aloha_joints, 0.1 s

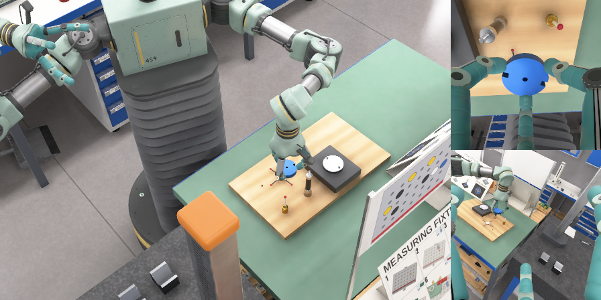R joints 53 59 41 142 -93 102 -78, 266 -256 482, 65 75 -7, 74 -65 -17, 142, tips 0 -82 147, 71 41 147, -71 41 147. L joints 84 36 -73 87 -142 129 -39, 556 216 136, 0 0 -100, 73 -68 0, 50, tips 0 32 146, 29 -17 146, -29 -17 147. Torso joints 396. Base. Camera 1440 -166 1370, -62 15 -77, 31 95 -7
[1.463, 0.621, -1.277, 1.513, -2.475, 2.243, -0.685, 0.35, 0.000, 0.032, 0.146, 0.029, -0.017, 0.146, -0.029, -0.017, 0.147, 0.918, 1.035, 0.724, 2.484, -1.630, 1.784, -1.370, 1.00, 0.000, -0.082, 0.147, 0.071, 0.041, 0.147, -0.071, 0.041, 0.147, 0.396, 0.000, 0.000, 0.000]

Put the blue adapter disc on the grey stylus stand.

[1.504, 0.648, -1.278, 1.510, -2.470, 2.284, -0.490, 0.25, 0.000, 0.016, 0.141, 0.010, -0.005, 0.138, -0.010, -0.005, 0.138, 0.915, 1.033, 0.728, 2.486, -1.631, 1.786, -1.371, 1.00, 0.000, -0.082, 0.147, 0.071, 0.041, 0.147, -0.071, 0.041, 0.147, 0.397, 0.000, 0.000, 0.000]
